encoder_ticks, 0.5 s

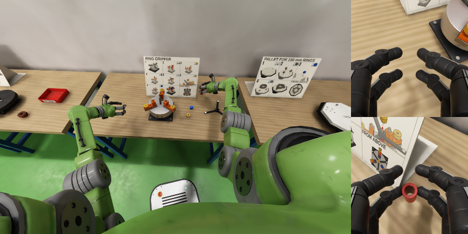R joints 27 25 47 16 66 -70 42, 744 -362 108, 70 34 -62, 43 -90 0, 16, tips 18 -16 147, 18 16 146, -18 18 146, -18 -18 147. L joints 20 -17 93 16 67 -80 47, 641 228 141, 61 -46 -64, -60 -80 0, 19, tips 18 18 147, 18 -18 147, -18 -18 147, -18 18 146. Torso joints 753. Base. Camera 104 -16 737, 55 -11 -83, -21 -98 0
2358,2328,2581,2230,2793,1246,2531,16,18,-16,147,18,16,146,-18,18,146,-18,-18,147,2276,1860,3108,2233,2811,1141,2586,19,18,18,147,18,-18,147,-18,-18,147,-18,18,146,753,0,0,2048

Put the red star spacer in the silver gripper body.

2264,2119,2792,2350,2773,1161,2676,16,18,-17,146,18,16,147,-18,9,145,-18,-9,144,2276,1862,3102,2233,2811,1145,2581,20,18,18,147,18,-18,147,-18,-18,146,-18,18,146,756,0,0,2048
